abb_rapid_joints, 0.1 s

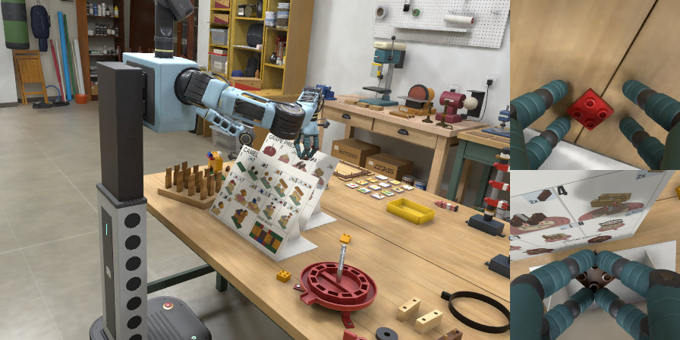R joints 66 55 -63 97 77 -98 139, 498 -281 1050, 1 -1 -100, -19 -98 0, 0, tips 20 -7 130, 19 8 130, -19 7 129, -19 -8 130. L joints 61 16 -96 58 72 -64 -106, 508 105 796, 0 0 -100, 89 45 0, 44, tips 19 30 131, 19 -30 131, -19 -30 131, -19 30 131. Torso joints 807. Base. Camera -590 -1370 1501, 58 74 -33, 80 -60 7
T_ROB_R: MoveAbsJ [66.1,54.7,-63.3,97.1,76.6,-98.0,139.0], vmax, fine, tool0;
T_ROB_R: g_MoveTo 0.0;
T_ROB_R: Set_thumb [19.9,-6.8,129.6];
T_ROB_R: Set_index [18.6,8.3,129.8];
T_ROB_R: Set_middle [-18.6,7.2,129.5];
T_ROB_R: Set_ring [-18.6,-8.3,129.8];
T_ROB_L: MoveAbsJ [60.6,16.1,-96.0,57.8,71.9,-63.8,-105.7], vmax, fine, tool0;
T_ROB_L: g_MoveTo 44.1;
T_ROB_L: Set_thumb [19.0,30.1,131.2];
T_ROB_L: Set_index [18.6,-30.2,131.1];
T_ROB_L: Set_middle [-18.6,-30.1,131.0];
T_ROB_L: Set_ring [-18.6,30.5,131.3];
Set_torso [807.4];
Set_base [0.0,0.0,0.0];

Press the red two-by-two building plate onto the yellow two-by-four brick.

T_ROB_R: Set_thumb [18.6,2.4,125.2];
T_ROB_R: Set_index [18.6,-8.7,120.8];
T_ROB_R: Set_middle [-18.6,-8.0,121.4];
T_ROB_R: Set_ring [-18.6,8.7,120.8];
T_ROB_L: MoveAbsJ [60.5,15.9,-96.0,57.4,71.8,-63.6,-105.8], vmax, fine, tool0;
T_ROB_L: g_MoveTo 44.4;
T_ROB_L: Set_thumb [19.0,30.3,131.2];
T_ROB_L: Set_ring [-18.6,30.9,131.4];
Set_base [-0.1,-0.1,0.0];
